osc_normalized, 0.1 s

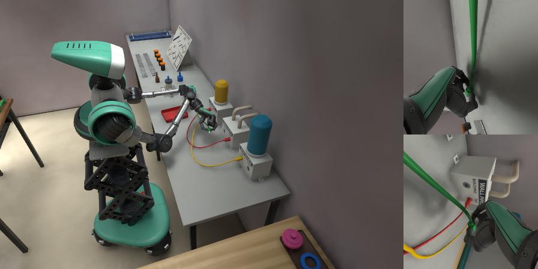R 518 -104 105, -24 -76 -60, 97 -24 -8, 5, tips 18 32 107, 19 60 109, 7 45 63, -10 43 56, -22 42 51. L 562 473 4, -14 78 -61, -99 -11 7, 6, tips 18 -31 106, 18 -61 108, 7 -44 65, -10 -41 58, -21 -40 53. Base. Camera 118 -1139 1015, 25 72 -64, 95 -32 0

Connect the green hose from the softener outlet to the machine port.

[0.004, -0.051, 0.010, -0.001, 0.001, 0.061, 1.00, 0.000, 0.000, 0.000, 0.000, 0.000, 0.000, 0.000, 0.000, 0.000, 0.000, 0.000, 0.000, 0.000, 0.000, 0.000, -0.009, -0.035, 0.098, 0.000, 0.000, 0.000, 1.00, 0.003, -0.016, -0.012, 0.004, 0.016, -0.014, 0.000, -0.006, -0.006, 0.000, 0.000, 0.000, -0.002, -0.006, -0.004, 0.000, 0.000, 0.000]
